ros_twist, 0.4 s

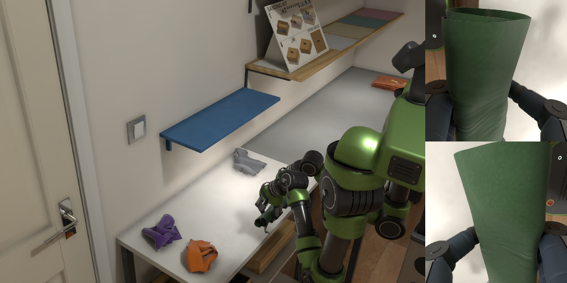R 444 -113 62, 10 9 -99, -99 -5 -10, 2, tips 0 -10 143, 12 8 145, -12 10 145. L 438 -10 63, 12 -8 -99, 99 7 11, 2, tips 0 11 143, 12 -8 145, -12 -8 145. Camera -189 1071 1093, 55 -67 -50, -76 -64 1

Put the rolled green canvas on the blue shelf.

right_twist: {linear: {x: 0.054, y: 0.006, z: 0.033}, angular: {x: 0.01, y: 0.05, z: 0.01}}
right_gripper: {position: 0.000}
right_thumb: {thumb_x: 0.000, thumb_y: 0.000, thumb_z: 0.000}
right_index: {index_x: 0.000, index_y: 0.000, index_z: 0.000}
right_middle: {middle_x: 0.000, middle_y: 0.000, middle_z: 0.000}
left_twist: {linear: {x: 0.055, y: 0.005, z: 0.034}, angular: {x: 0.00, y: 0.06, z: -0.02}}
left_gripper: {position: 0.000}
left_thumb: {thumb_x: 0.000, thumb_y: 0.000, thumb_z: 0.000}
left_index: {index_x: 0.000, index_y: 0.000, index_z: 0.000}
left_middle: {middle_x: 0.000, middle_y: 0.000, middle_z: 0.000}
